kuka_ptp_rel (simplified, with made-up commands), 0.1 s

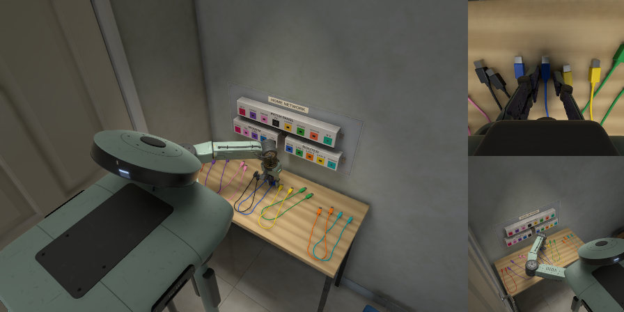R joints -55 97 96 102 -87 -74 -46, 782 31 23, 20 -2 -98, -5 -100 1, 27. Torso joints 588. Base. Camera -167 -499 1123, 59 48 -65, 59 -81 -6

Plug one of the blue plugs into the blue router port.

GRIP(0.0)
